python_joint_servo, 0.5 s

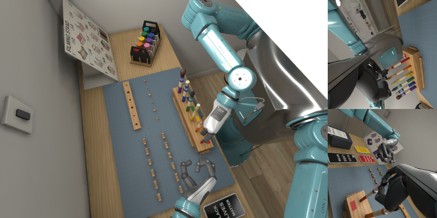R joints 123 -2 -91 113 66 -70 83, 381 159 175, 5 9 -100, 74 66 9, 0, tips 19 37 103, 21 57 105, 7 45 63. L joints 91 61 -74 80 -21 106 11, 452 241 203, 7 -95 -31, 100 7 0, 12, tips 17 -28 107, 18 -66 107, 6 -43 74. Torso joints 193. Base. Camera 560 313 717, -5 -45 -89, -99 11 0
right.servo_j([2.151, -0.030, -1.584, 1.965, 1.145, -1.215, 1.445])
right.gripper.move(0.000)
right.move_thumb(0.019, 0.037, 0.103)
right.move_index(0.021, 0.057, 0.105)
right.move_middle(0.007, 0.045, 0.063)
left.servo_j([1.587, 1.061, -1.287, 1.402, -0.360, 1.858, 0.193])
left.gripper.move(0.012)
left.move_thumb(0.017, -0.028, 0.107)
left.move_index(0.018, -0.066, 0.107)
left.move_middle(0.006, -0.043, 0.074)
torso.move(0.193)
base.move(0.000, 0.000, 0.000)

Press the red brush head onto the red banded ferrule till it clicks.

right.servo_j([2.180, -0.037, -1.576, 1.950, 1.191, -1.216, 1.427])
right.move_thumb(0.019, 0.036, 0.103)
left.servo_j([1.591, 1.063, -1.285, 1.406, -0.358, 1.857, 0.197])
left.gripper.move(0.011)
left.move_thumb(0.017, -0.028, 0.106)
left.move_middle(0.006, -0.043, 0.075)
